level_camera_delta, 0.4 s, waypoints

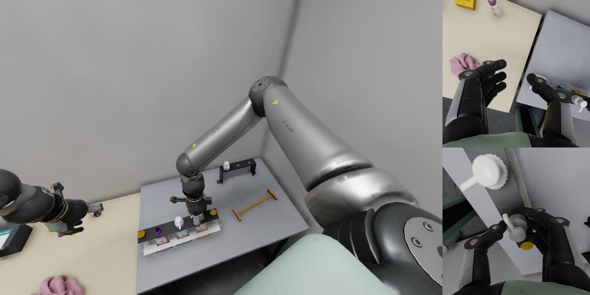R -91 667 326, 0 100 0, -1 0 100, 31, tips 0 -23 145, 23 19 146, 0 25 147, -23 18 146. L -446 542 256, -17 94 31, 85 -3 53, 35, tips 0 28 144, 23 -25 147, 0 -25 146, -23 -25 146. Base. Camera 1659, 0 66 75, 100 0 0

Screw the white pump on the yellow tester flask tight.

R500501499500523500483t500528486i500487495m500479493r500487494 L500500500500500500501t500500500i500500500m500500500r500500500 B500500500
